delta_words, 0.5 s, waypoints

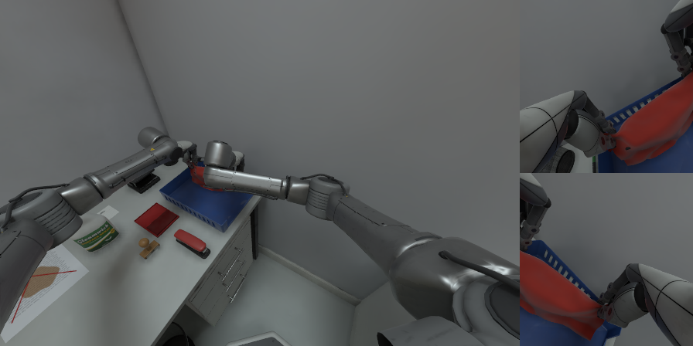R -107 555 586, 2 100 7, 29 -7 95, 0, tips 17 42 135, 27 56 136, 6 54 134, -11 51 132. L -297 555 649, 2 100 6, -35 7 -93, 1, tips 16 -37 135, 25 -53 135, 5 -56 137, -11 -52 132. Base. Head -11 43. Camera 1411, 0 68 73, 100 0 0

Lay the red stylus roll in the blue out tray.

R down 31 near 1 cw 1t504530486i494480491m500493496r500501500 L right 2 down 31 away 2 cw 1 close 1t504466485i495517492m500513494r500500500 B500500500
